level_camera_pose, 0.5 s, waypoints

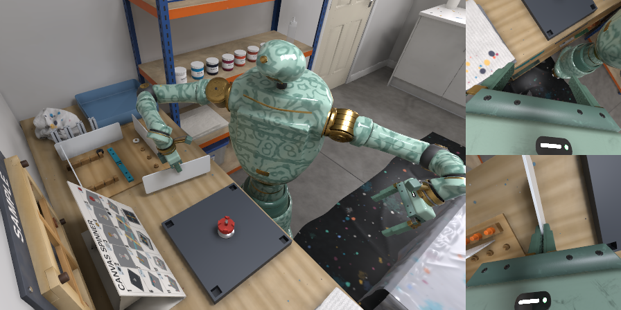R -185 823 788, 21 97 12, 49 0 -87, 4. L 464 660 472, -56 83 8, 13 -1 99, 110. Base. Camera 934, 3 68 73, 100 -4 0
R454706447521597512549500413004 L616665368444583508513499599110 B500500500

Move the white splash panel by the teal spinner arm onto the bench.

R461707443519597515562500421000
